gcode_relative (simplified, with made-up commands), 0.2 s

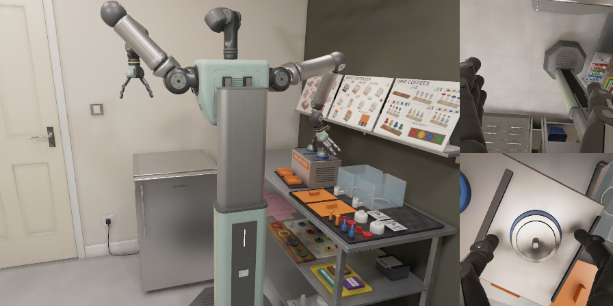R 298 -677 211, 12 -36 -93, -92 -38 2, 96, tips 0 -58 145, 23 103 129, 0 56 146, -23 103 129. L 392 399 564, 0 0 -100, 0 -100 0, 126, tips 0 76 145, 23 -74 147, 0 -74 147, -23 -74 147. Base. Camera -1344 436 728, 92 -29 -27, -30 -95 1

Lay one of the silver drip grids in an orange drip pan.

T1 G91 G1 X-0.5 Y0.5 Z0.6 A0.0 B0.0 C0.0 S96.6
T2 G91 G1 X0.0 Y0.4 Z-0.1
